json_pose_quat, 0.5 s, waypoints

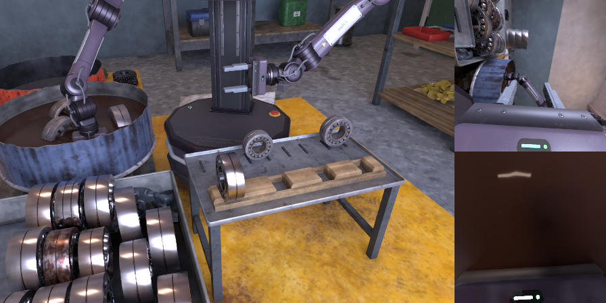R 322 -421 210, 0 -1 -100, -50 87 -1, 35. L 257 57 524, 47 -88 0, 0 0 100, 56. Base. Camera 1224 264 872, -83 -18 -52, -21 98 -1
{"right": {"position": [0.322, -0.421, 0.210], "rotation": [0.001, 0.259, -0.966, 0.003], "gripper": 0.035}, "left": {"position": [0.257, 0.057, 0.524], "rotation": [0.686, 0.685, 0.173, 0.172], "gripper": 0.056}, "base": [0.000, 0.000, 0.000]}

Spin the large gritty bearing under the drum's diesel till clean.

{"right": {"position": [0.316, -0.419, 0.201], "rotation": [0.001, -0.293, -0.956, -0.002], "gripper": 0.060}, "left": {"position": [0.257, 0.056, 0.524], "rotation": [0.686, 0.685, 0.177, 0.172]}}
